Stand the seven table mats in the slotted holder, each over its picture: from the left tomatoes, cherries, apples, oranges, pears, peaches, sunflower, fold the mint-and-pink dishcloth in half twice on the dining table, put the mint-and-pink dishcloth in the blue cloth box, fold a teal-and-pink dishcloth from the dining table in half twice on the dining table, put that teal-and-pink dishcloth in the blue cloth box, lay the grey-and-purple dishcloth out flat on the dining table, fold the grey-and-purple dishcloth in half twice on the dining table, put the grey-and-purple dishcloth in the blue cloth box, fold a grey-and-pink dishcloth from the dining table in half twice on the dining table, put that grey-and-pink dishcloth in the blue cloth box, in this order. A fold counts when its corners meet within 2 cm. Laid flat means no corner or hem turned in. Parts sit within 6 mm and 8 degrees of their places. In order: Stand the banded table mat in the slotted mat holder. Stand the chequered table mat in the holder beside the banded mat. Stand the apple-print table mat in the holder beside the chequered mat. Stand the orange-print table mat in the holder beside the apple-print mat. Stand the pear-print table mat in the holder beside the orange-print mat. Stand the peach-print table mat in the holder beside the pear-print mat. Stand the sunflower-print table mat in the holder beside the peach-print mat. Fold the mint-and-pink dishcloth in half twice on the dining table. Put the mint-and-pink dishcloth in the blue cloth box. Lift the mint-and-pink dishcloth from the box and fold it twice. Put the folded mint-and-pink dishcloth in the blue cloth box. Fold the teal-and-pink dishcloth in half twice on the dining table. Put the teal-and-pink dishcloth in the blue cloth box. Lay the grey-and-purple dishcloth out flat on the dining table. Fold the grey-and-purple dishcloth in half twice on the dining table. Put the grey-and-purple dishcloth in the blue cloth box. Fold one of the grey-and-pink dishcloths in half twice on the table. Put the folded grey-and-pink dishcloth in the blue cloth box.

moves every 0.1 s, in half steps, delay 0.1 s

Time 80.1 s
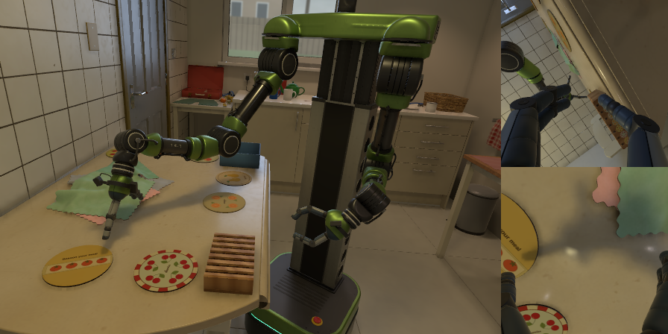C521 R410628457493599510510491599126t500398628i512601629m488602629e480583525 L544627454408529526505575434040t500529645i512472646m488472646e629603530

R511476495498496498500 L524492455464514482500
R513476494498496500500 L528494451466514482500
R513476494500494500500 L534494450466512480500
R515478494500494498500 L539492448466512480500
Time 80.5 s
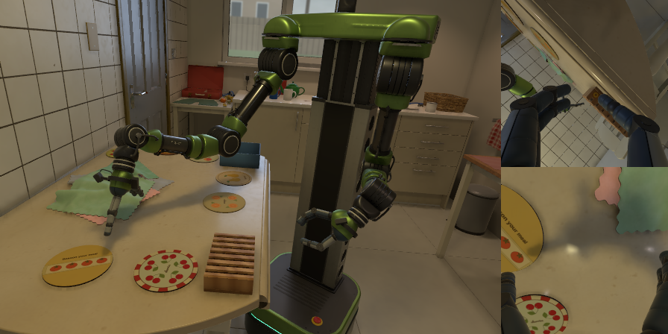C521 R412624455494599509507491599126t500398628i512601629m488602629e480583524 L549626446414544526506559420040t500529645i512472646m488472646e626605525

R515478492498494498500 L543492447464510478500
R515478492498494498500 L549492444467510476500
R515478492498494498500 L556492440467510474500
R513478494498494498500 L562490439469508472500
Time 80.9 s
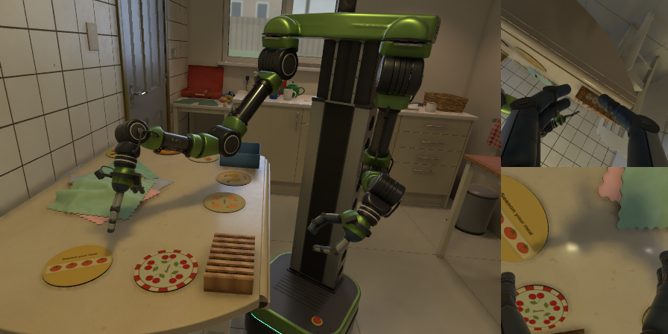C521 R414620454494599508504492600126t500398628i512601629m488602629e480583523 L557626436423560521507541409040t500529645i512472646m488472646e623606520

R513478492 L570490440469506470500
R515478494498494500500 L578490439472504468500
R515478492498494500500 L586490440472504468500
R515480494498494498500 L592488443474502467500
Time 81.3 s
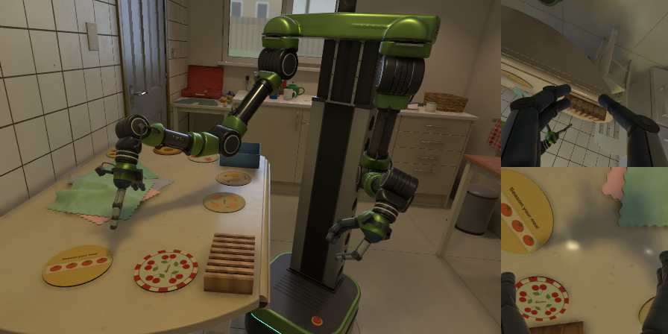C521 R416617452495600507500493600126t500398628i512601629m488602629e481583523 L570624425436576511510523403040t500529645i512472646m488472646e620607515

R515480492498494498500 L597486447476500465500
R513478494498494498500 L603486452480498465500
R513478494 L606486458482498466500
R513480494498496498500 L601488468486498468500
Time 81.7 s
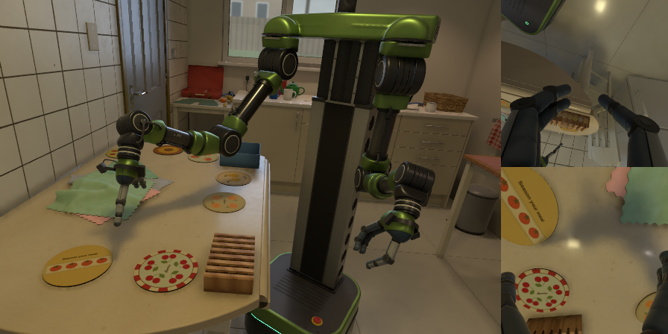C521 R419613451496600506497494600126t500398628i512601629m488602629e481582522 L587623416452588501513508401040t500529645i512472646m488472646e618608511

R513482494498496498500 L589490477489496472500
R509486495498496500500 L568494486492496479500
R506490499 L547496494496498485500
R504494500500498500500 L524498499
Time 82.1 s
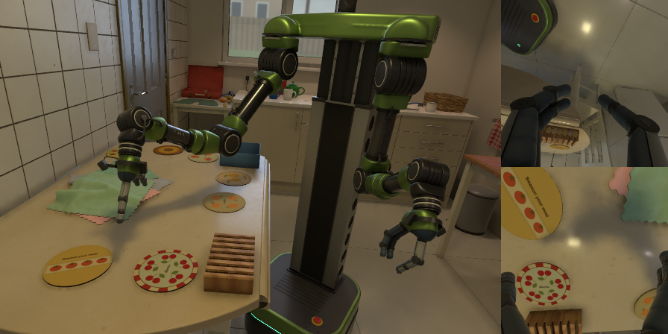C521 R420611449496600505495495600126t500398628i512601629m488602629e481582521 L601621412465593495515501401040t500529645i512472646m488472646e617608509

L512498499
L504498500
hold
hold
